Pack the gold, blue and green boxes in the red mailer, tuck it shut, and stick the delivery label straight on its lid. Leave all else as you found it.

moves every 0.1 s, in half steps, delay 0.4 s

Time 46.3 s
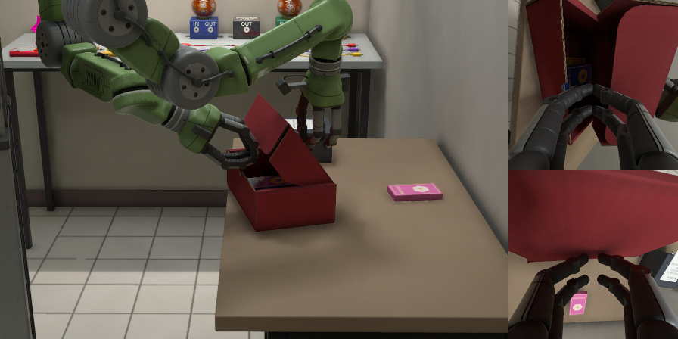C522 R527626611494597522469478592011t519487646i518514646m482513646r482486646e468580556 L496630602581553523551415515000t518505645i518494646m482494646r482504646e399586648

Lt500497498i500508496m500509496r500492496
Lt500501500i500503499m500504498r500497499
Rt501498501 Lm500504498r500497498
L493500498r500497498
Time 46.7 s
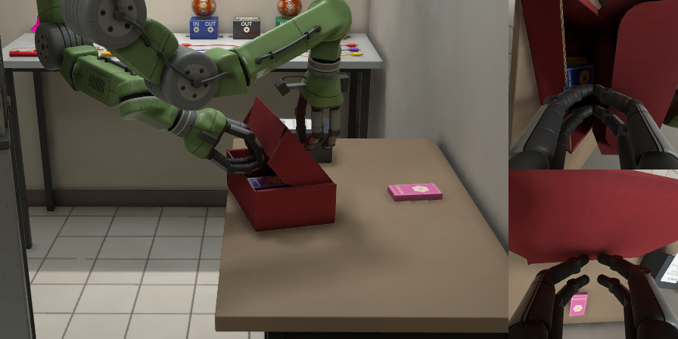C522 R527626611494597521469478592011t518487646i518514646m482513646r482486646e467580556 L497632602581553523551415515000t518504645i518494646m482494646r482504646e399586647

L486500496t500499499i500503498m500504497
R493506498t502498501 L477500494m500504498r500497498
R493508498 L469500493
R493508498 L461500489
R491508498t501497501 L457498488i500503499
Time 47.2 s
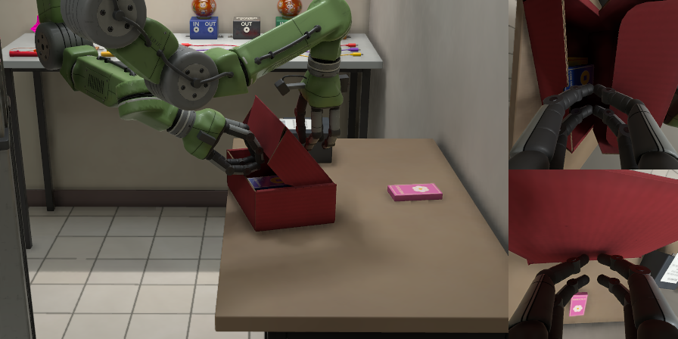C522 R527626611494597521469478593011t518487646i518514646m482513646r482486646e468580556 L496633602581553523551415515000t518507646i518494646m482493646r482506646e399586648

R491508498t501497502 L455496489r500497499
R491510497 L455494489
R491510497 L457488488
R491510497t500496501 L463480488t500498499
